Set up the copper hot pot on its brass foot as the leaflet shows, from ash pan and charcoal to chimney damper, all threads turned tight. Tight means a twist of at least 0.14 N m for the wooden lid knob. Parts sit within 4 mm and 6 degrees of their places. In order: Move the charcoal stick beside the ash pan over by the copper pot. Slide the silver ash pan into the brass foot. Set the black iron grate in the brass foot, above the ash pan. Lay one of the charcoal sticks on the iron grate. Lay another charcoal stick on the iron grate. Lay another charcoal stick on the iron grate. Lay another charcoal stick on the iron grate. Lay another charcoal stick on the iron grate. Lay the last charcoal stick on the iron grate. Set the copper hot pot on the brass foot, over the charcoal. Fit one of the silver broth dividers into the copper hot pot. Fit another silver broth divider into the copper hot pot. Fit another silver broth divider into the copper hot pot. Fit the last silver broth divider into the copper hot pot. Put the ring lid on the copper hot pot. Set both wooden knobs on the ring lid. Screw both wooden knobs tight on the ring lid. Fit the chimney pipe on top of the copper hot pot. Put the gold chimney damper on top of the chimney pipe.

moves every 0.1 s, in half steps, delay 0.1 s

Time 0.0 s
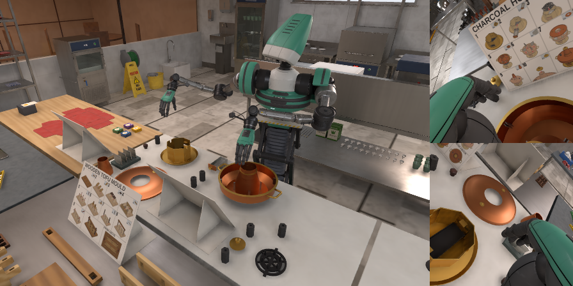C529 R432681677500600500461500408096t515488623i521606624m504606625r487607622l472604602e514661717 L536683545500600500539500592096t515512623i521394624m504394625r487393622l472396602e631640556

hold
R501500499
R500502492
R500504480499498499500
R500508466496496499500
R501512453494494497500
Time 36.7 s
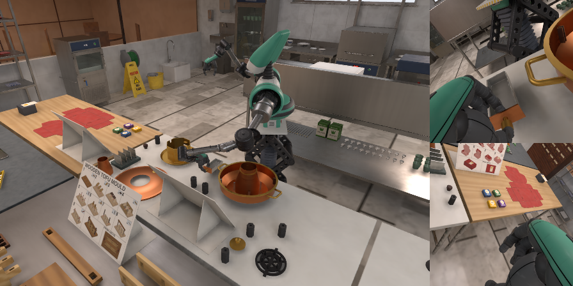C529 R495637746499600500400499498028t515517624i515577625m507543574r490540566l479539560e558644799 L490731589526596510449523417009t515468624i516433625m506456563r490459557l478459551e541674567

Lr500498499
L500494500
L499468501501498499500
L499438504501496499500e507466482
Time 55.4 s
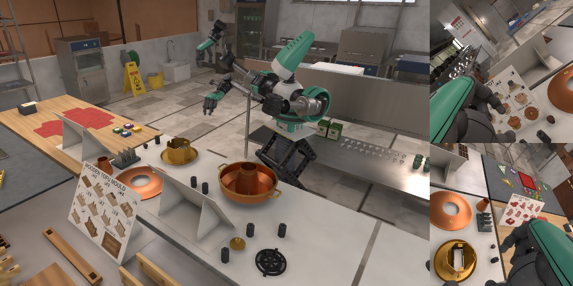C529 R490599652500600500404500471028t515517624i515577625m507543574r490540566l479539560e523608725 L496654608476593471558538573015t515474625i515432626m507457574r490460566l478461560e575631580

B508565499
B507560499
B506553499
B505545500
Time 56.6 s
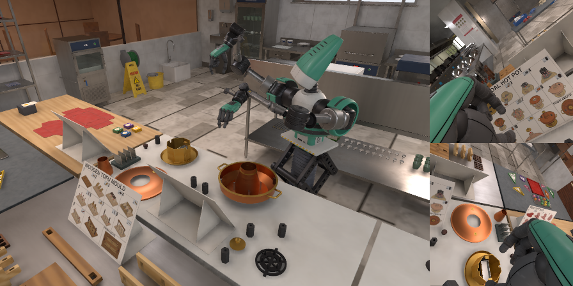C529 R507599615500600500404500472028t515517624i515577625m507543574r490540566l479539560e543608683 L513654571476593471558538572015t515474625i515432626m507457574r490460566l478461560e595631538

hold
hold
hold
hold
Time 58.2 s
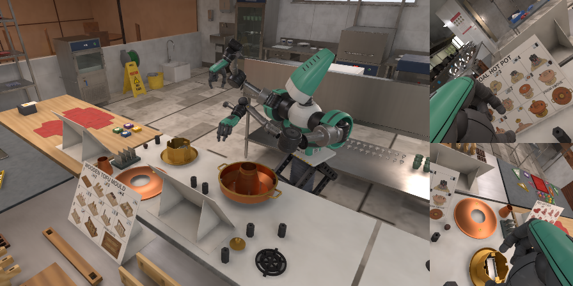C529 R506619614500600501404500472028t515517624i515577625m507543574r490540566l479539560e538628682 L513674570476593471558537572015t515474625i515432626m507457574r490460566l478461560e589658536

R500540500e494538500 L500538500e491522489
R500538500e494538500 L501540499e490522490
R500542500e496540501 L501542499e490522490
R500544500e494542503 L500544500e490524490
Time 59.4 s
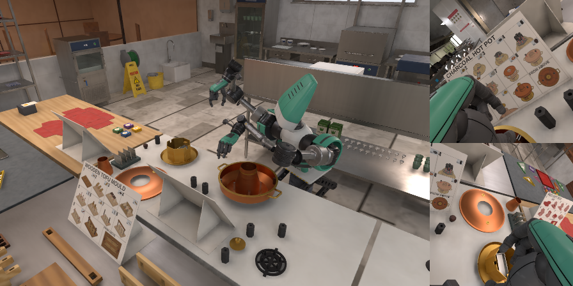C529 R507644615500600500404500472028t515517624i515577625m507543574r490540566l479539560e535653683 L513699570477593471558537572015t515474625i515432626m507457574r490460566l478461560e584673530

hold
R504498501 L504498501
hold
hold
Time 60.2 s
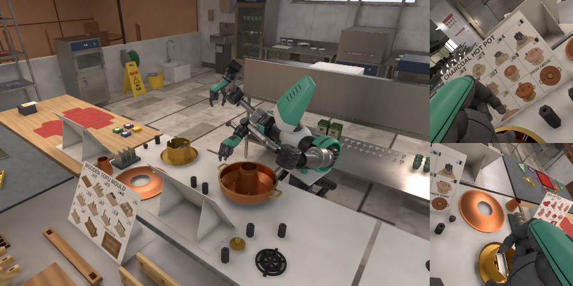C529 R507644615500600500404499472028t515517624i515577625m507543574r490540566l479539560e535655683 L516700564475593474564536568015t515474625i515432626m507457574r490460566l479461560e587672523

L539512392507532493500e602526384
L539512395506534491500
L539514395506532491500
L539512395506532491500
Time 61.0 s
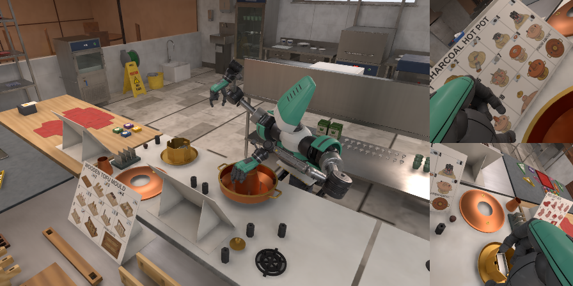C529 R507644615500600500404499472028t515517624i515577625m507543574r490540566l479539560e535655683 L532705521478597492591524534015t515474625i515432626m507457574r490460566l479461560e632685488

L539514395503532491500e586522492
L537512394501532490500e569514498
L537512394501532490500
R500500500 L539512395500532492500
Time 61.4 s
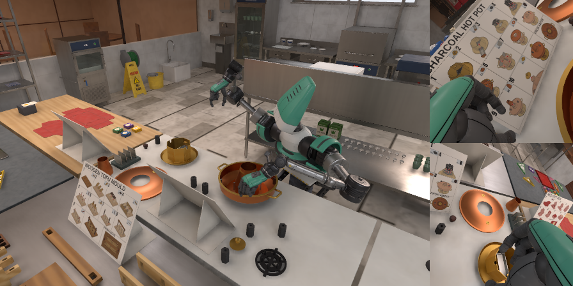C529 R507644615500600500404499472028t515517624i515577625m507543574r490540566l479539560e535655683 L541708497484599499598516509015t515474625i515432626m507457574r490460566l478461560e652690486

L539514395500532492500
L539514395498532490500
L537516396498534490500
L539516398498534490500
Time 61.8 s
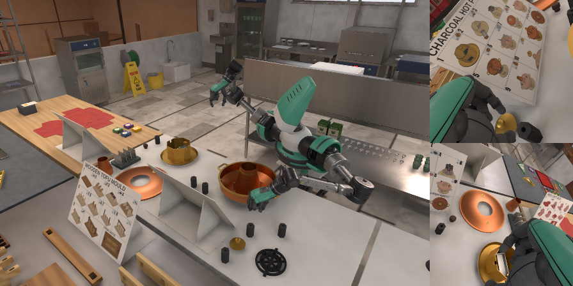C529 R507644615500600500404499472028t515517624i515577625m507543574r490540566l479539560e535655683 L548710478489599501599511489015t515474625i515432626m507457574r490460566l478461560e655691486

L537520399497532489500e466498497
L536526401496532490500e459496499
L534538405496530490500e452496500
L535552411497528492500
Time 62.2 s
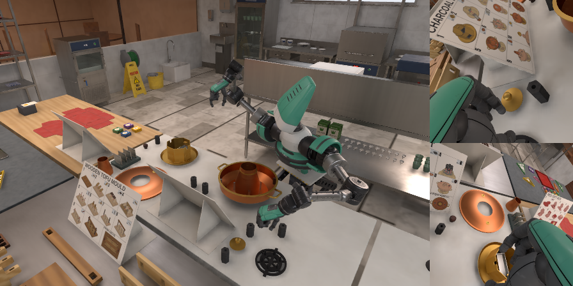C529 R507644615499600500404499472028t515517624i515577625m507543574r490540566l479539560e535655683 L556715457496600502594505466015t515474625i515432626m507457574r490460566l478461560e649692486

L530568426496524493500
L524582445496518496500
L512576467496510496500
L506560486497504497500
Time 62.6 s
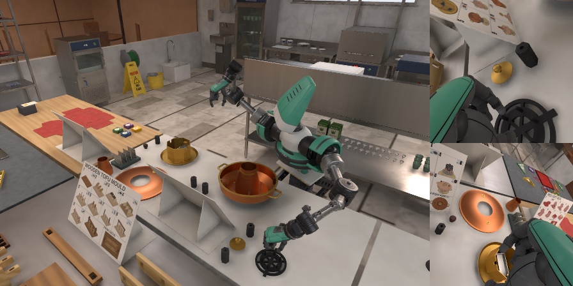C529 R507644615500600500404499472028t515517624i515577625m507543574r490540566l479539560e535655683 L561729443499600501588501452015t515474625i515432626m507457574r490460566l478461560e639694486

L503534497
hold
hold
hold
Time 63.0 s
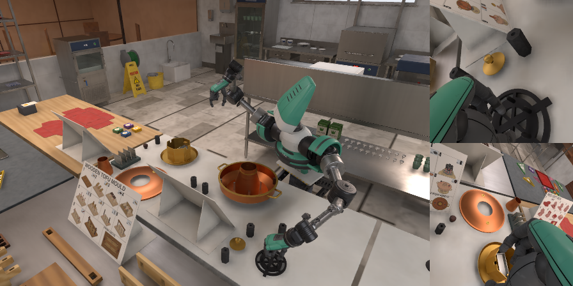C529 R507644615500600500404500472028t515517624i515577625m507543574r490540566l479539560e535655683 L561736443500600500588500452015t515474625i515432626m507457574r490460566l478461560e638697486

L493510501501502501500
L486522503501502504500
L487530504
L494530503
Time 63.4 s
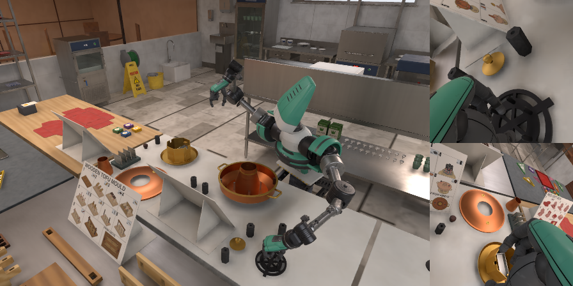C529 R507644615500600500404500472028t515517624i515577625m507543574r490540566l479539560e535655683 L559739443499600501587502451015t515474625i515432626m507457574r490460566l478461560e637698487

L499524501
L501518501
L501510501
hold
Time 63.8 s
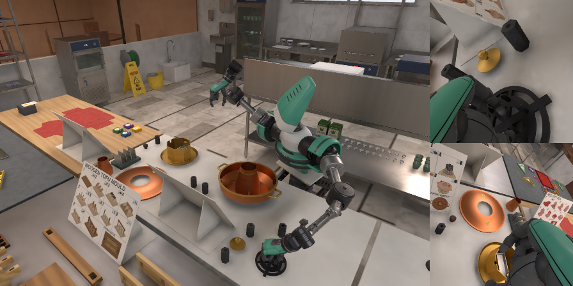C529 R507644615500600500404499472028t515517624i515577625m507543574r490540566l479539560e535655683 L559743443498600500587502451013t515473624i515433626m507457574r490460566l478461560e637700487

Li499498500
hold
Lt500497500i499502500
Lt500495500i500504500
L500504500i501505500
Lt501494500i501506500
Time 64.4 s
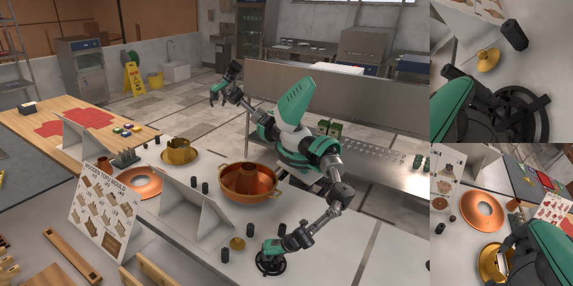C529 R507644615500600500404500472028t515517624i515577625m507543574r490540566l479539560e535655683 L559743443498600500587502451011t514472625i515435626m507457574r490460566l478461560e637700487

Lt501494500i501506500
Lt501493499i501507499
Lt501491499i501509499
Li501509499
Lt501491499i501509499
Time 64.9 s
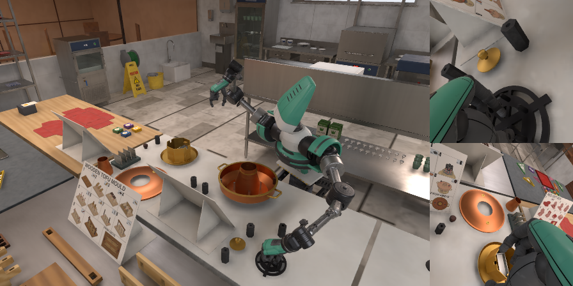C529 R507644615500600500404499472028t515517624i515577625m507543574r490540566l479539560e535655683 L559743443498600500587502451009t514471626i515437627m507457574r490460566l478461560e637700487

Lt501490499i502511499
Lt501489498i502512498
Lt501488498
Lt501487498
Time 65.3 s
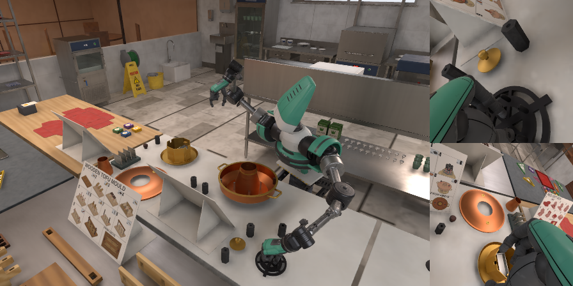C529 R507644615500600500404499472028t515517624i515577625m507543574r490540566l479539560e535655683 L559743443498600500587502451008t514471626i515438628m507457574r490460566l478461560e637700487

hold
Lt501486496i502516496
Lt503471490i505530489m500500498r500499498l500499498
Lt505460482i508541480m500500497r500500497l501500497
L503510500501502499500t505458479i509541477m500500497l501499497
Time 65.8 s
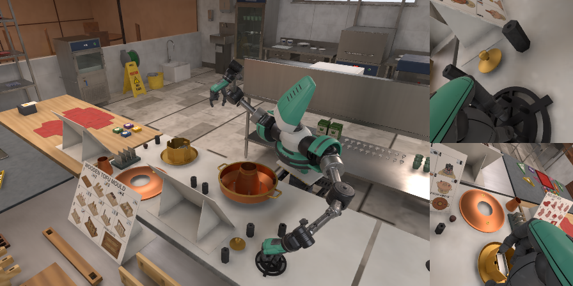C529 R507644615500600500404499472028t515517624i515577625m507543574r490540566l479539560e535655683 L559742443498600500587502451000t516465626i516445627m507456572r490460564l478461558e637700487

Lt504460480m500500497r500500497l501499497
L501510499m500500497r500500497
L501504501m500500497l500500498
L500480506499504499500m500500497r500500497l500500498
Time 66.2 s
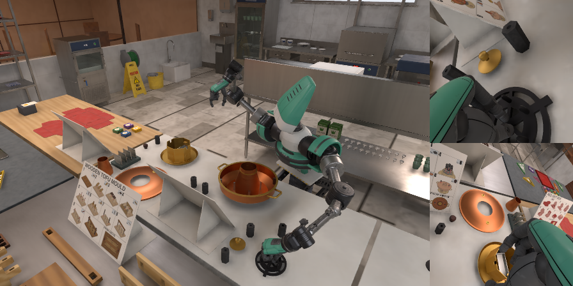C529 R507644615500600500404499472028t515517624i515577625m507543574r490540566l479539560e535655683 L559742443498600501587502451000t516465626i516445626m507456569r490460561l479460555e637700487

L497452517500508500500
L489422543500516500500m500500497r500499497l500499498
L485410569500526500500e501468499
L480412586500532500500m500500497l500499498e497470500
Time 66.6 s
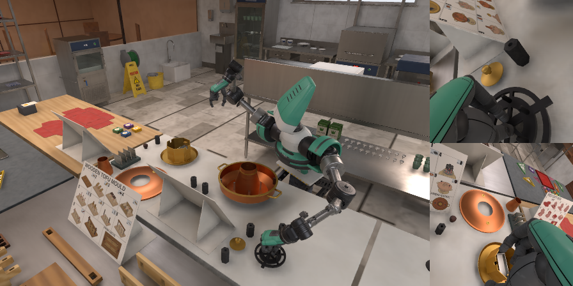C529 R507644614500600500404500472028t515517624i515577625m507543574r490540566l479539560e535655683 L558732449499600500583501444000t516465626i516445626m507456566r490459558l479459553e638697486

L478422591500536500500m500499498r499499498e489474500
L475430594501538499500e482480504
L477432595501538499500e476480504
L477430598503538500500m500499499r500498499l500499499e473480507
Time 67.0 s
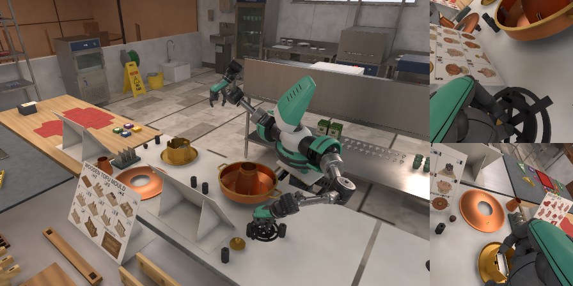C529 R507644615500600500404500472028t515517624i515577625m507543574r490540566l479539560e535655683 L554717467499600500566501425000t516465626i516445626m507456563r490459556l478459551e636692487

L478430599501538501500e465478507
L475430599500538500500e459480513
L475434599500538500500e452476515
L477434598501538499500e448472519
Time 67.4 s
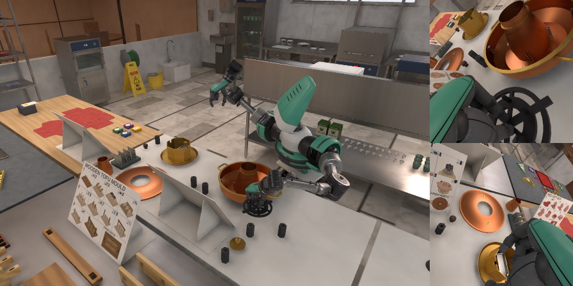C529 R507644615500600500404499472028t515517624i515577625m507543574r490540566l479539560e535655683 L549704487499600500543501410000t516465626i516445626m507455563r490457556l478458551e630688488

L478434596501538499500e444470523
L478434596500538500500e441472529
L478436594500536500500e439468533
L482446578500530500500e449468532
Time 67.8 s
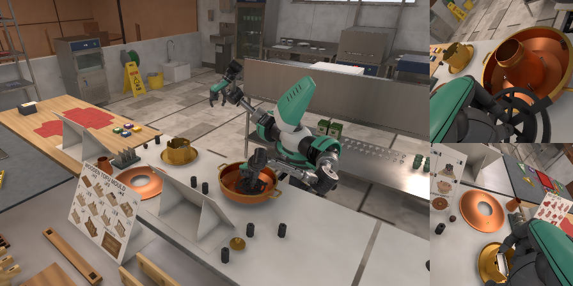C529 R507644615500600500404499472028t515517624i515577625m507543574r490540566l479539560e535655683 L544690509500600500514500401000t515465626i516445626m507455563r490457556l478458551e615681494

L486460560500524500500
L493476533
hold
hold
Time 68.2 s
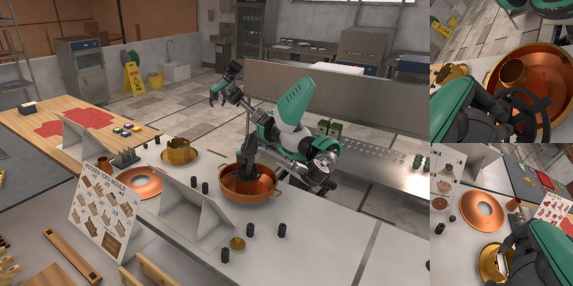C529 R507644615500600500404500472028t515517624i515577625m507543574r490540566l479539560e535655683 L542684517500600500503500400000t515465626i516445626m507455563r490457556l478458551e610677498

hold
hold
hold
B501497496
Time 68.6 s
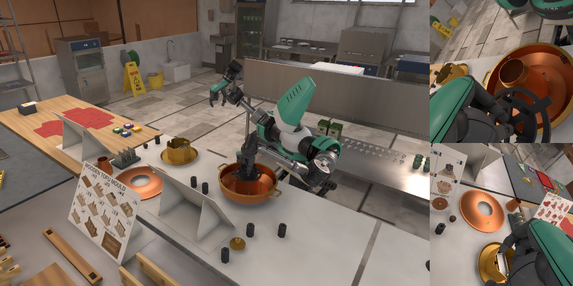C529 R507644615500600500404500472028t515517624i515577625m507543574r490540566l479539560e535655683 L542685517500600500503500400000t515465626i516445626m507455563r490457556l478458551e610677498

B505489484
B509478467
B513467450
B515459438
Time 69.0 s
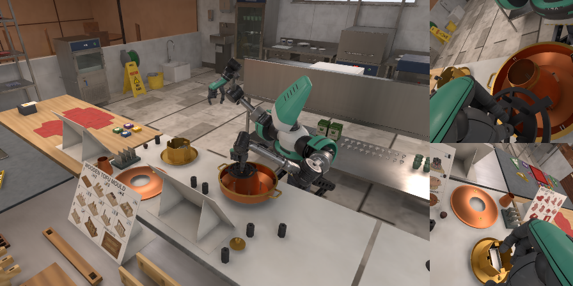C529 R503644625499600500403499478028t515517624i515577625m507543574r490540566l479539560e534655690 L532685526499600501497501400000t516465626i516445626m507455562r490457556l478458551e601677502

B517454431
B517453431
B516457436
B513464445
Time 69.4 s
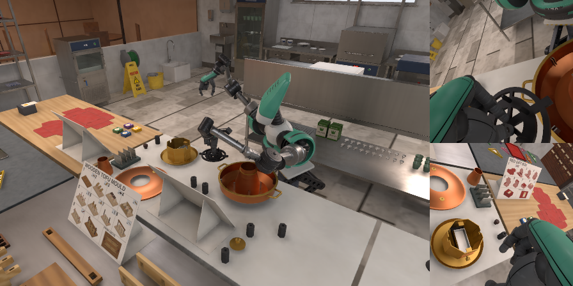C529 R490645670500600500400500499028t515517624i515577625m507543574r490540566l479539560e536655727 L497685566500600500476500403000t515465626i516445626m507455562r490457556l478458551e558677529

B510474459
B506485478
B504493488
B508492484
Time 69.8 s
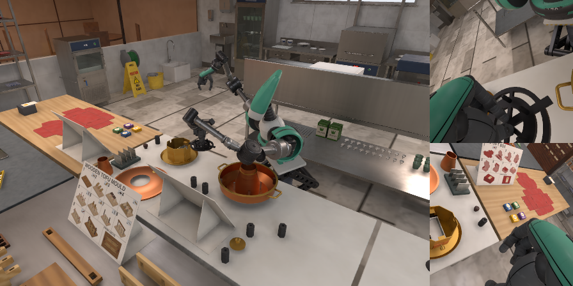C529 R488645687500600499400500507028t515517624i515577625m507543574r490540566l479539560e538655739 L487685583500600500469500405000t515465626i516445626m507455562r490457556l478458551e545677540

B516486471
B524479458
B529473447
B532469440
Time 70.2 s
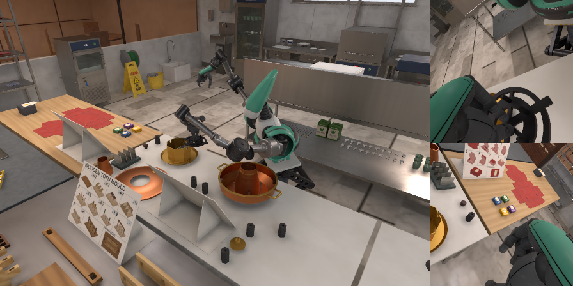C529 R485644701499600500401499516028t515517624i515577625m507543574r490540566l479539560e539655749 L474685598500600501460500408000t515465626i516445626m507455562r490457556l478458551e531678549

B532469437
B531470439
B528473446
B523478456
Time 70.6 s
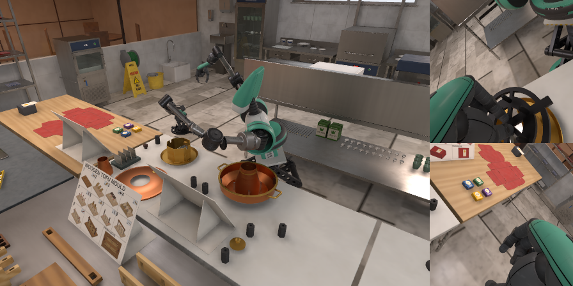C529 R482644734500600500406500533028t515517624i515577625m507543574r490540566l479539560e544655770 L453685634500600500444500417000t515465626i516445626m507455562r490457556l478458551e501677575

B516485469
B509493484
hold
hold
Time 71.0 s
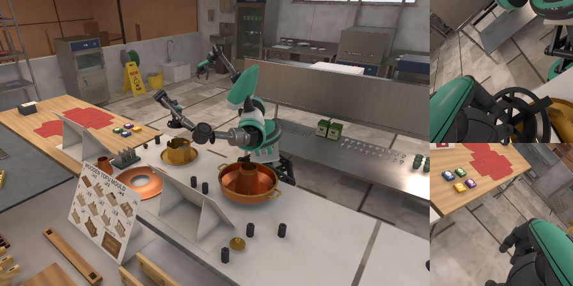C529 R483645748500600500408500540028t515517624i515577625m507543574r490540566l479539560e548655781 L446685650500600500438500421000t515465626i516445626m507455562r490457556l478458551e486677592

hold
hold
hold
hold
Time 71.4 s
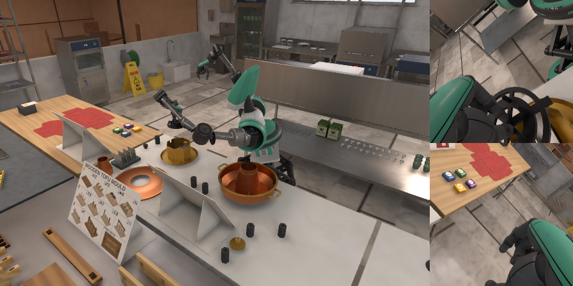C529 R483644747500600500408500540028t515517624i515577625m507543574r490540566l479539560e548655781 L446685650500600500438500421000t515465626i516445626m507455562r490457556l478458551e486677591

hold
L503518497
L500542497
L497566497
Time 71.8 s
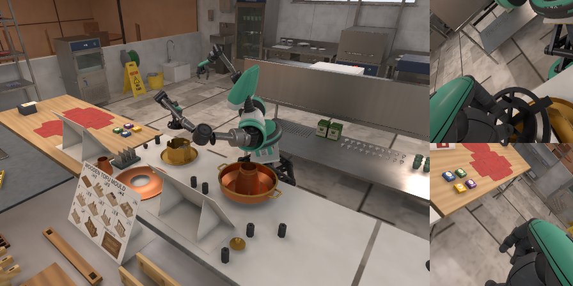C529 R483644747499600500408499540028t515517624i515577625m507543574r490540566l479539560e548655781 L447687649500600500439500421000t515465626i516445626m507455562r490457556l478458551e487678591

L499576496
L500580494500502500500e507540473
L500574494e507532476
L500560497e507526482
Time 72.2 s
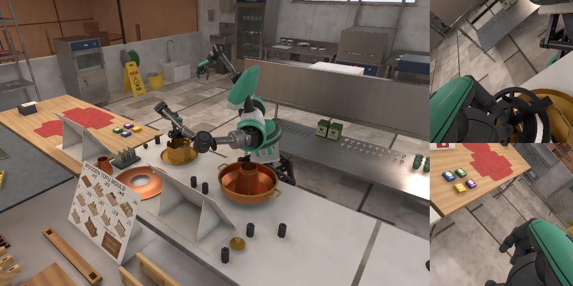C529 R483644747500600500408500540028t515517624i515577625m507543574r490540566l479539560e548655781 L446703648500600500438500422000t515465626i516445626m507455562r490457556l478458551e487687585

L501546499e504522487
L501520499
L501506499
hold
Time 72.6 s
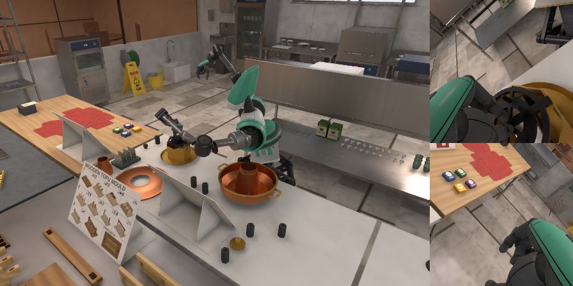C529 R483644747500600500408500540028t515517624i515577625m507543574r490540566l479539560e548655781 L446712648500600500438500422000t515465626i516445626m507455562r490457556l478458551e488691582

hold
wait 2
L503500506503500500500
L503506508504498501500
L501512507
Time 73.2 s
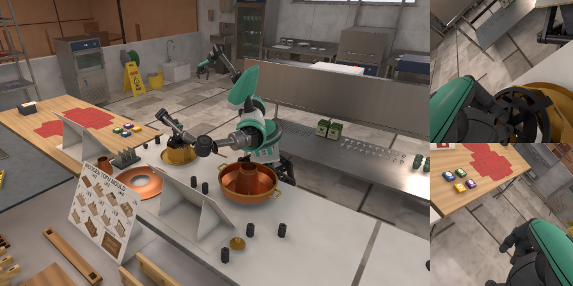C529 R483644747500600500408500540028t515517624i515577625m507543574r490540566l479539560e548655781 L446713649500600502438501422000t515465626i516445626m507455562r490457556l478458551e488691582

L501514501
L501508501
hold
hold
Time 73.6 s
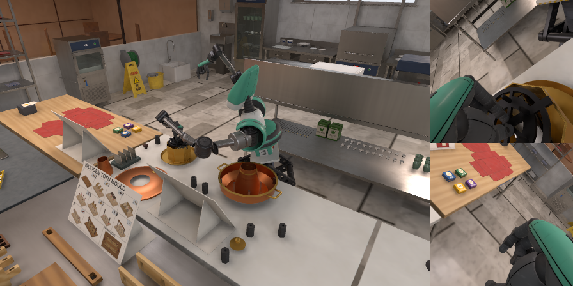C529 R483644747500600500408500540028t515517624i515577625m507543574r490540566l479539560e547655781 L446715650500600502439502421000t515465626i516445626m507455562r490457556l478458551e488693582

hold
L501502499
L504506499
L504508499
L503506500
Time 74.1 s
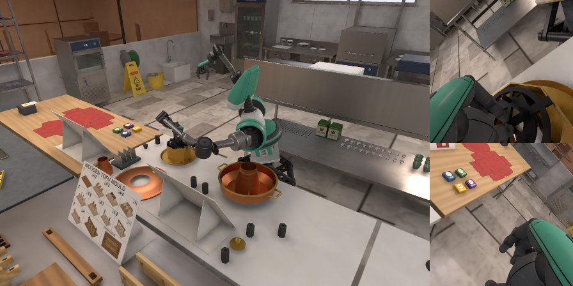C529 R483644747500600500408500540028t515517624i515577625m507543574r490540566l479539560e548655781 L446717649500600502439502421000t515465626i516445626m507455562r490457556l478458551e489694581

L499504499
L496502496
L497506497
L500508500
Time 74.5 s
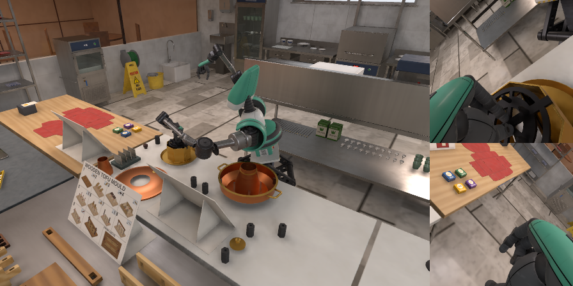C529 R483644747499600500408499540028t515517624i515577625m507543574r490540566l479539560e548655781 L446718649500600502439502421000t515465626i516445626m507455562r490457556l478458551e489694581

L501508501500502500500
L503508500
L503510500
L501510499
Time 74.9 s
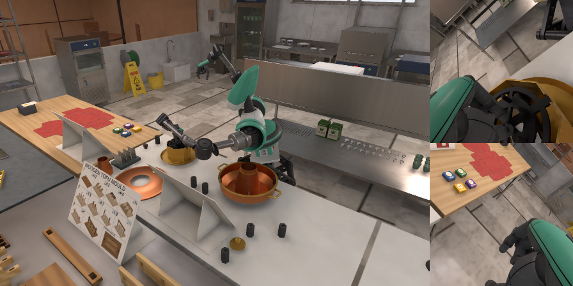C529 R483644747500600500408500540028t515517624i515577625m507543574r490540566l479539560e548655781 L446721649500600502438502422000t515465626i516445626m507455562r490457556l478458551e489696581

L500508500
L501504501
hold
hold
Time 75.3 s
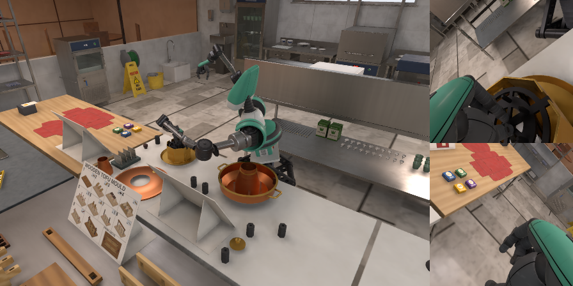C529 R483644747500600500408500540028t515517624i515577625m507543574r490540566l479539560e548655781 L446722649500600502438501421000t515465626i516445626m507455562r490457556l478458551e489696581

hold
L500500500t504464483i507535481m500501501r500500501l501501501
Lt501481492i503518492m500501505r500500503l500500503
L500498500t500501498i500496498m500502510r500502507l501502506
L500492500t500508499i499486500m500500508r500503508
L500468500t500508499i499487499m500500503r500502506
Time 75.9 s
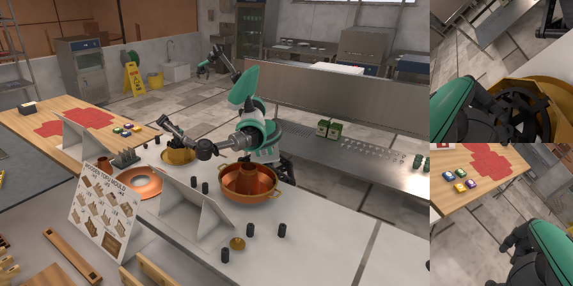C529 R483644747500600500408500540028t515517624i515577625m507543574r490540566l479539560e548655781 L446722649500600502438502422000t515466625i516444626m507456567r490457559l478458553e489696581

L499442501500496500500t500508500m500500502r500502503l500500502e496470507
L492432509500486500500t500503500i500498499m500500502r500500502l500500502e494464511
L482438519500476500500i500501500e494466514
L473460527500466500500t500499500m499500502e494480514
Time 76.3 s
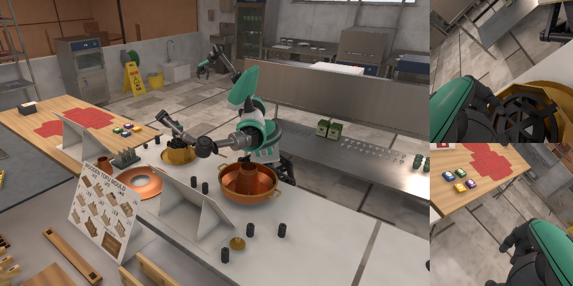C529 R483644747500600500408500540028t515517624i515577625m507543574r490540566l479539560e547655781 L445713650500600502441502419014t515474624i515432625m507456572r490460565l479460557e488692582

L471482530499462501500l500501501e496490510
L471496530500460500500e499496504
L471500530500460500500
L471504530501460501500
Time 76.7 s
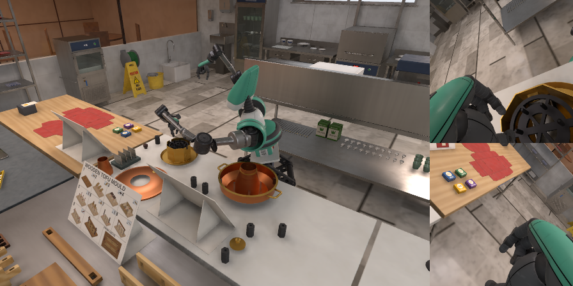C529 R483644747500600500408500540028t515517624i515577625m507543574r490540566l479539560e547655781 L439708656500600501464501407013t515473624i515433625m506457574r490460566l478461559e487689585

L471506530500460503500
L471508530499460501500
L471506530500460500500
L471506530501460501500
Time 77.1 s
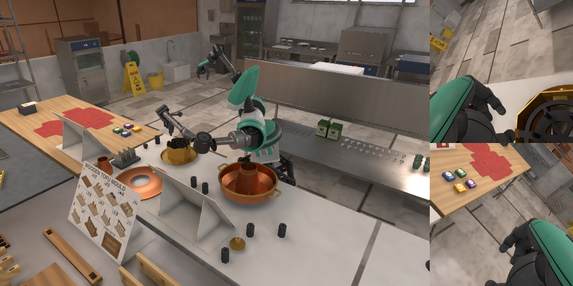C529 R483644747500600500408500540028t515517624i515577625m507543574r490540566l479539560e547655781 L433709662500600501492501400013t515473624i515433625m506457574r490460566l478461559e487688586

L471506530500460503500
L471506530500460503500e499486507
L472504531500460500500
L471504530500460500500
